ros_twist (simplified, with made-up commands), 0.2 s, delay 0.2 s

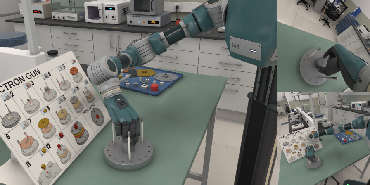R 533 6 61, 0 1 -100, -20 98 1, 21, tips 17 22 125, 15 71 125, 7 45 69, -10 42 62, -21 41 56. Base. Camera 805 635 523, -40 -82 -41, -90 44 -1

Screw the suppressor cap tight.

twist: {linear: {x: 0.000, y: 0.000, z: 0.000}, angular: {x: 0.00, y: 0.00, z: 0.00}}
gripper: {position: 0.026}
thumb: {thumb_x: -0.070, thumb_y: 0.016, thumb_z: -0.003}
index: {index_x: 0.067, index_y: -0.019, index_z: 0.000}
middle: {middle_x: 0.000, middle_y: 0.000, middle_z: 0.000}
ring: {ring_x: 0.000, ring_y: 0.000, ring_z: 0.000}
little: {little_x: 0.000, little_y: 0.000, little_z: 0.000}
cmd_vel: {linear: {x: 0.000, y: 0.000}, angular: {z: 0.00}}
